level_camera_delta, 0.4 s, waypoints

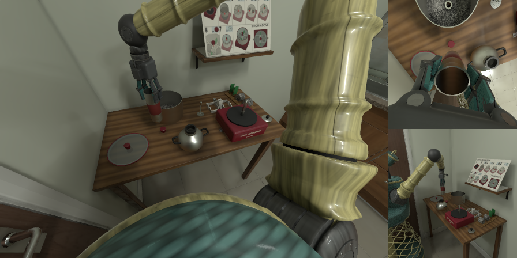R -190 314 507, 0 100 0, 92 0 -39, 57. Camera 602, 0 72 69, 100 0 0

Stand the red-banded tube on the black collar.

R634485465499493499487
